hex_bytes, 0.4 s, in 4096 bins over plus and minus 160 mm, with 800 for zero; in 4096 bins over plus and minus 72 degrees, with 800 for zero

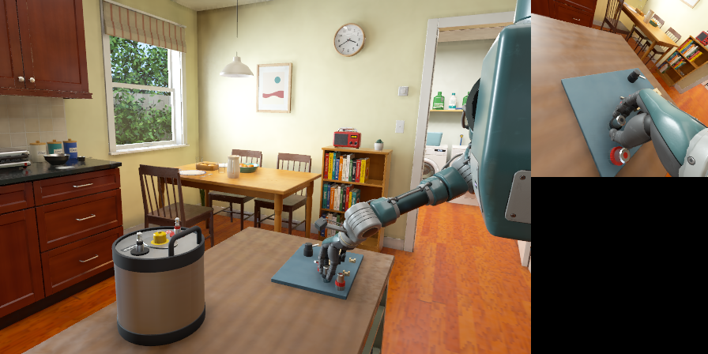R 187 453 908, -14 99 -2, -19 0 98, 20, tips 15 27 125, 24 63 126, 6 62 126, -10 40 66, -22 39 60. Base. Camera 1310, 0 19 98, 100 -2 0

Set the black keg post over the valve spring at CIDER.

8337F87068077FF7E4F6480B8BC7C07F77D57EA8017D77DF8047FA7DC80C80D7D5800800800
